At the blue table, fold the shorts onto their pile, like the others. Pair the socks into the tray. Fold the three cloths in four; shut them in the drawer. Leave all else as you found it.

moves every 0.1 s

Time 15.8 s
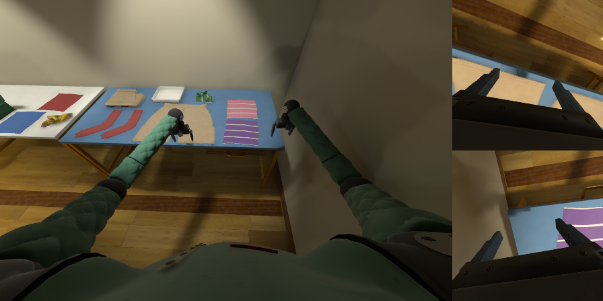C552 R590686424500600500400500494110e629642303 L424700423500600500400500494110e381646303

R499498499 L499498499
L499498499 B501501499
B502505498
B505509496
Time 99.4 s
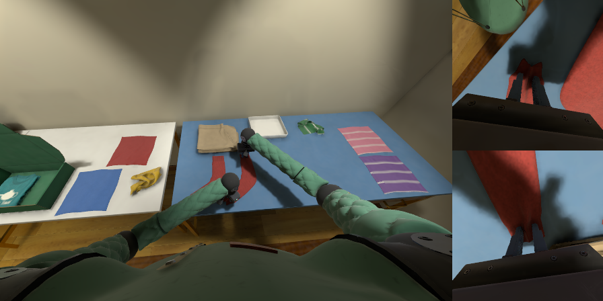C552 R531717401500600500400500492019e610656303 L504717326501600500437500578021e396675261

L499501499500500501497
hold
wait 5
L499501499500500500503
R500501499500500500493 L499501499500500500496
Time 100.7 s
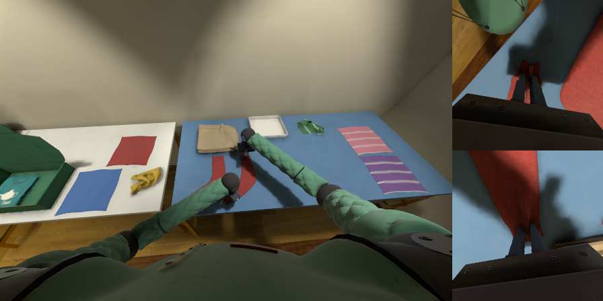C552 R531717401500600500400500492013e610656303 L504717326500600500437500578011e397675261

hold
R499501499500500500496 L499501499500500500497
hold
R499501498500500500497
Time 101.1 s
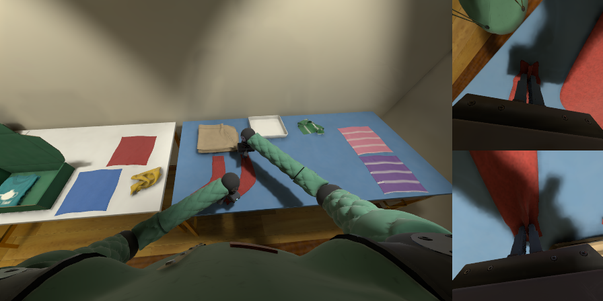C552 R531717401500600500400500492008e610656303 L504717326500600500437500578006e397675261

hold
L499501499500500500495
R500501499
hold
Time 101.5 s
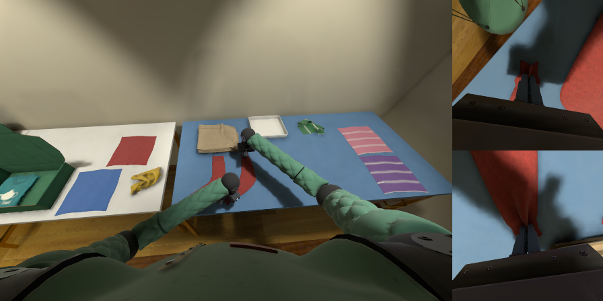C552 R531717401500600500400500492004e610656303 L504717326500600500437500578004e397675261

R500501498500500499490
hold
hold
hold
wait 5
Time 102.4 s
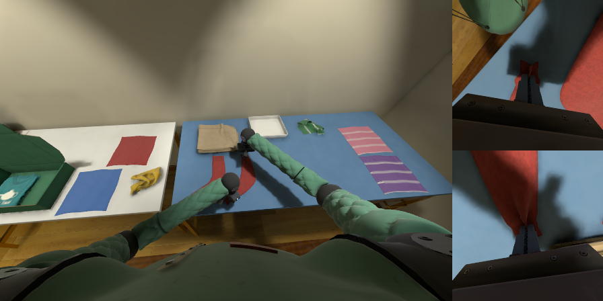C552 R531717401500600500400500492003e610656303 L504717326500600500437500578004e397675261

R498494498e499497506 L498494498
R496486497 L496486496
R494476495 L493477495
R491469493 L489471494500501500500
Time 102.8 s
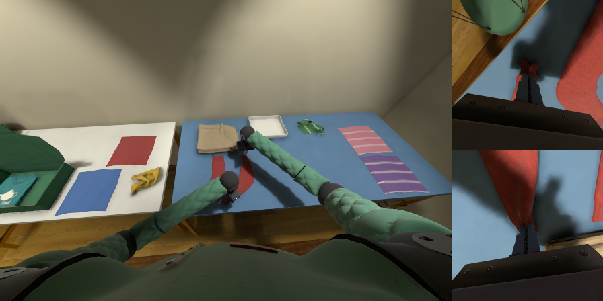C552 R529710399500600500400500492003e611654303 L502710325500600500437500578004e395675261

R487468489500501500500 L484469491
R483471486500502500500 L480473488500501500500
R481476484500502500500 L478477486500502500500
R480478484500502500500 L475479486
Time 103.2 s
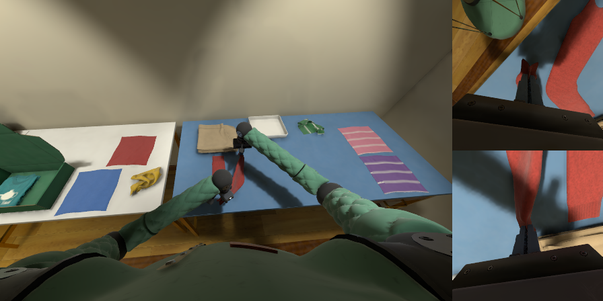C552 R522698394500600501400500494003e610655304 L493699320500600501439500579004e388672260

R480481484499502500500 L475481486500502500500
R480481484499502500500 L474481486500502500500
R481482484500502500500 L474481486500502500500
R482482484 L475482486499502500500
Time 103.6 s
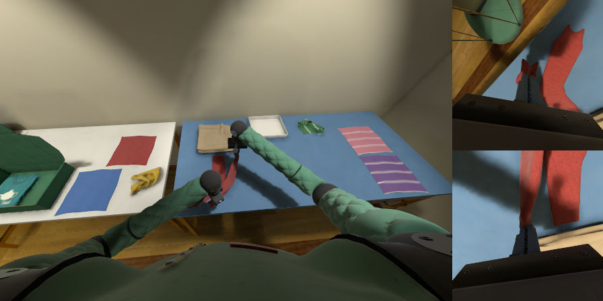C552 R514691387500600500400500497003e607656304 L483691314501600500441500581004e377668256

R485485486500501500500 L480485488500502501500
R489489490 L486489491
R495494495500501500500 L493494495
R499497498
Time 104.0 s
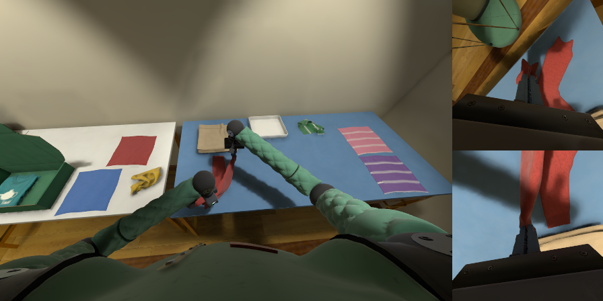C552 R511687384500600500400500499003e605657304 L478687312500600500442500582004e371665254

L500499499
hold
R501499499
hold
R501499499 L501499499
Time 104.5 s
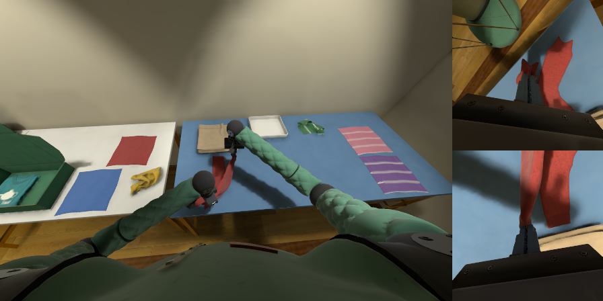C552 R510687384500600500400500499003e604657304 L477687312500600500442500582004e371665254

R502499499 L502499499
hold
hold
hold
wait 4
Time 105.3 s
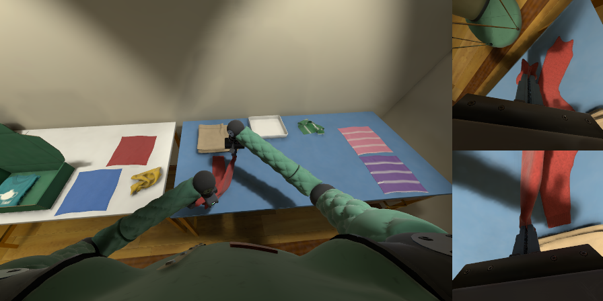C552 R511687384500600500400500499003e605657304 L478687312500600500442500582004e371665254

R496504500 L496504500
R492510502 L492510502
R487516505 L487516505
R483519507 L484520507
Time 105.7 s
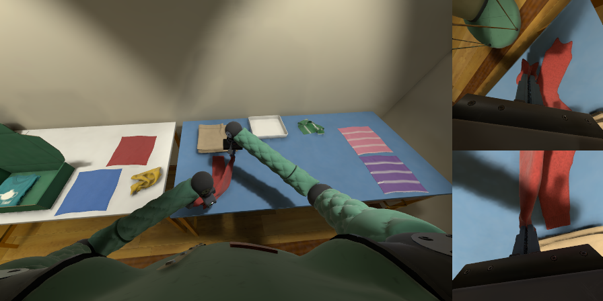C552 R508692386500600500400500499003e602658305 L475691313500600500442500582004e368664252

R481522507 L481523508
R482522507 L481522507
R481521507e480501509 L481521507
R481519508 L481520507
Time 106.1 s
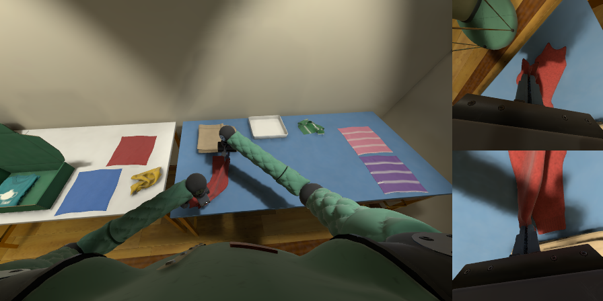C552 R500702389501600500400501499003e594660306 L467701317500600500442500582004e362660248

R480518509 L480520508
R479519509 L479519509
R480518508 L479517509
R480517508 L479516509
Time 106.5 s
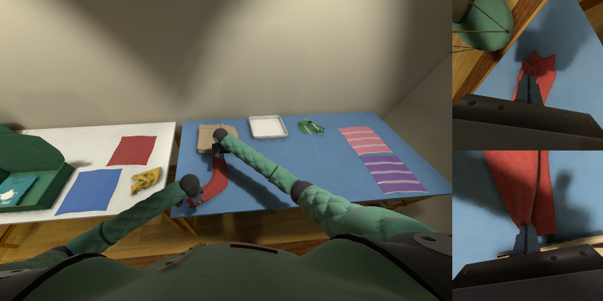C552 R492709393500600500400500499003e585661309 L459709320500600500442500582004e356657246

R484512507 L484513507
R488508505 L489509505
R494503502 L494504502
R500500500
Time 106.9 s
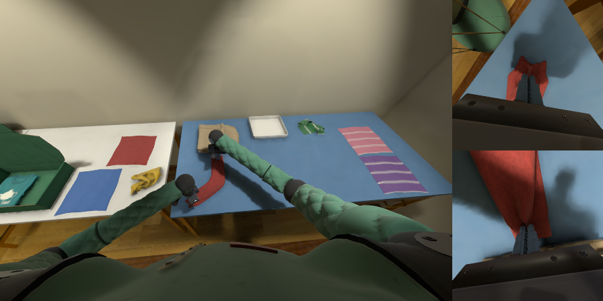C552 R485715395501600500400501499003e579661311 L452715323500600500442500582004e354655245

hold
hold
L501499499
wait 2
L501499499
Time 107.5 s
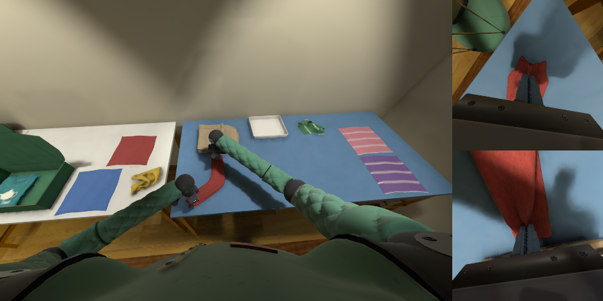C552 R485715396500600500400500499003e579661311 L452715323500600500442500582004e354655245

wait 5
R501499499500500500510 L501499499500500500510
R501499499500500500505 L501499499500500500505
R501499499500500500515 L501499499500500500515
hold
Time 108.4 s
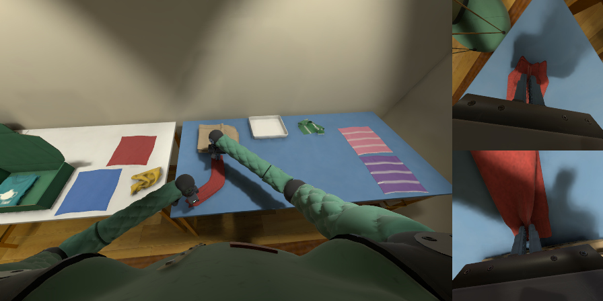C552 R485715396500600500400500499007e579661311 L452715323500600500442500582007e354655245

hold
hold
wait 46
R501498499500500500512 L501498499500500500512
hold
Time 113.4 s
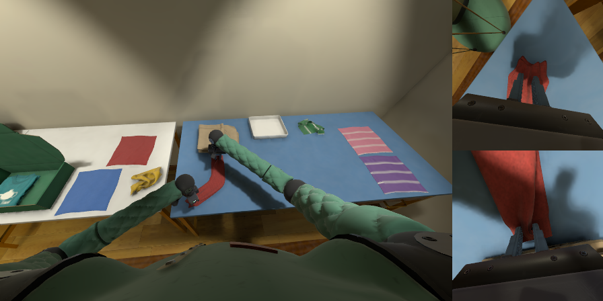C552 R485715396501600500400501499030e579661311 L452715323500600500442500582019e354655245

hold
hold
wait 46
R500499499500500500506 L501499499500500500506
hold
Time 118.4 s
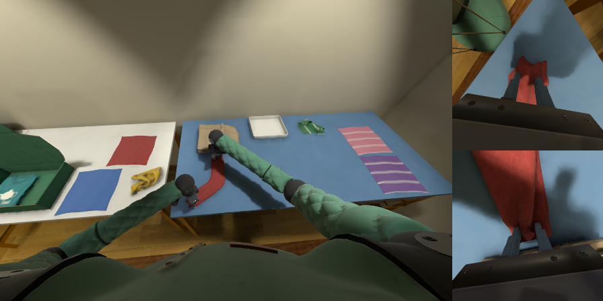C552 R485715396501600500400501499031e579661311 L452715323500600500442500582031e354655245

hold
hold
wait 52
R501489500 L501495500
R502478500 L501491500
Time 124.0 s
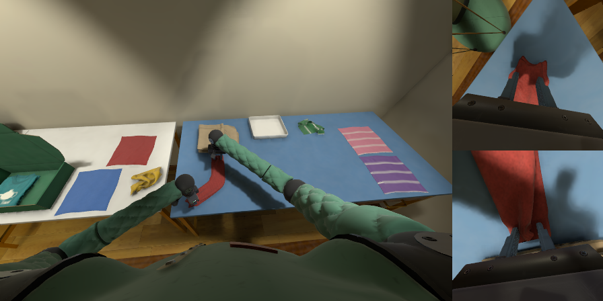C552 R485714396501600500400501499036e579660311 L452715323500600500442500582037e354654245

R506467499501499501500 L501487499
R512462497 L501485499
R523466496502498500500e522492505 L501483499
R533474495503496500500 L502483500500501500500
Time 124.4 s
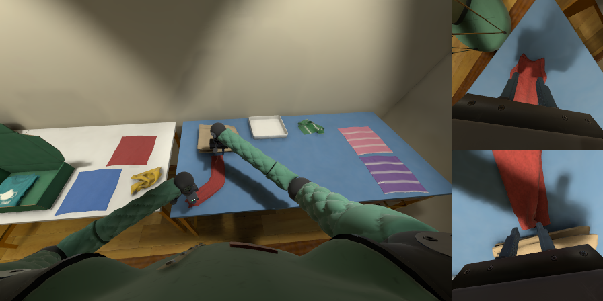C552 R490700395500600502400500497036e586658312 L452709323500600500442500582037e353654246

R542480495503495500500 L502483501
R543484495503495500500 L502483502501502501504
R544485495503495499500 L502483503502503501500
R542485494503495499500 L503484504502503500508
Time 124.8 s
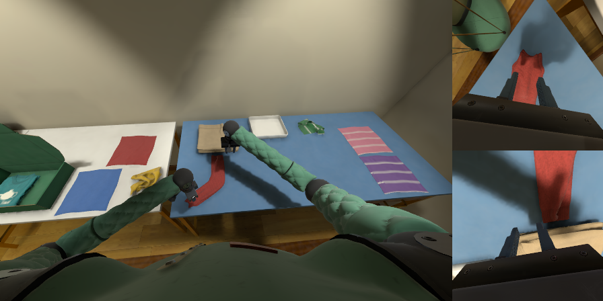C552 R505693393500600506400501490036e603655308 L452703324500600501444499583039e352652248

R542485494503495500500 L503485505502504500500
R542485494503495500500 L503485506502504501504
R543486495503496500500 L504485506502505501500
R543485495503496500500 L505486506502505501505
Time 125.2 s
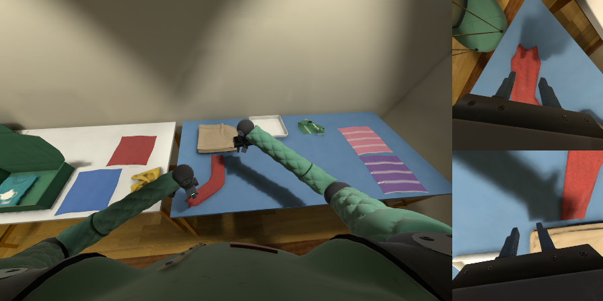C552 R526686391500599512402502482036e620651302 L454696327500600504450496587049e351651252

R543485495503495500500e538482488 L505486507503505500500
R542485494504495500500 L504486507503505500500
R534488495503496500500 L503489505502504501500
R523491496502497500500 L502492503501503501500
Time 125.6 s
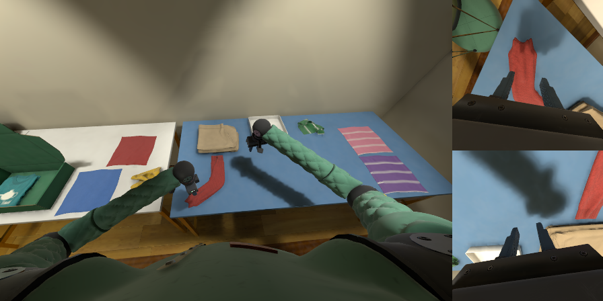C552 R542681389498599517403503476036e635644296 L455691330499600508457492590054e351651256

R512494498 L501495502
R503498499 L500498500501500499503
hold
L499499499500500500500
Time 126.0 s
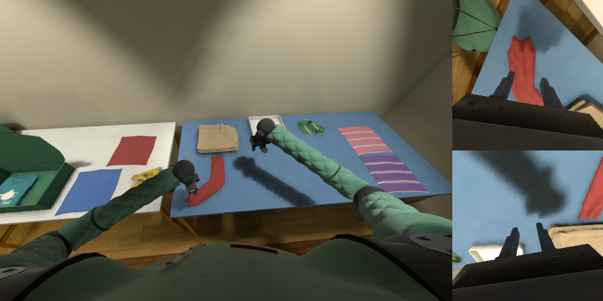C552 R545680389498598517403503475036e638642294 L455690331500600509458492590057e351650257

hold
hold
hold
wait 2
R499498499 L499499498
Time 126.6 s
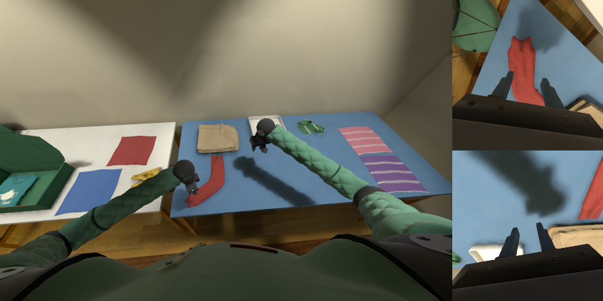C552 R545680389498598517403503475036e638642294 L455690331499600509458492590057e351650257

hold
L499499499
hold
hold
R492501494499497499500 L494496501501498500500
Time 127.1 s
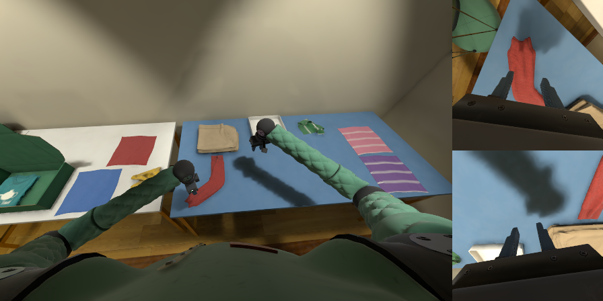C552 R545680389499598517403503474036e638642294 L455690331499600509457492590057e351650257

R483503489499493499504 L487493504501496500500
R473504482499489498500 L478489507502494499500
R467505478498486498507 L473486510502492499500
R464506477497484498500 L471486510502491499500
